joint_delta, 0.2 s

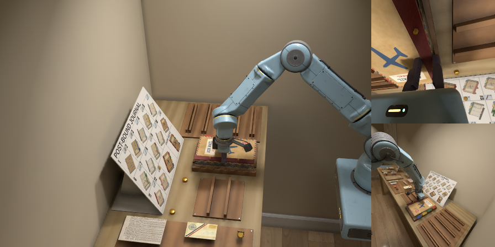R joints 26 50 30 98 -48 47 10, 599 -53 60, 2 1 -100, 0 100 1, 24. Torso joints 584. Base. Camera 455 1249 1240, 17 -78 -61, -98 -17 -5

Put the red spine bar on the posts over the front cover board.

R500500500500500500501507 B500500500
